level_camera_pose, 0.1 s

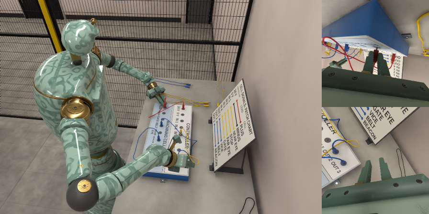R 103 837 558, 66 71 26, 73 -50 -47, 22. L -2 948 1090, 53 47 -71, 80 0 60, 12. Base. Camera 1024, -2 67 74, 100 2 0
R526709389566571526573450453022 L499737522553547429580500560012 B500500500

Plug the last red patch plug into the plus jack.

L499739522553547429580501560000
